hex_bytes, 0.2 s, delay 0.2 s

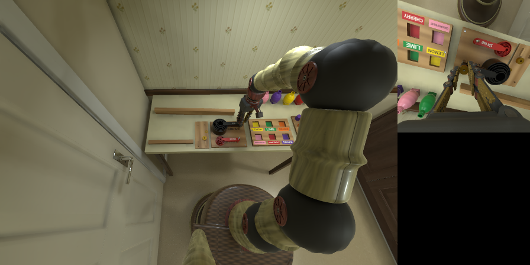R 243 755 467, 0 100 -1, -95 -1 -32, 23. Camera 866, 0 89 46, 100 0 0

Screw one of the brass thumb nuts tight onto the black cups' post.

8058038017FE7FFD37DCC
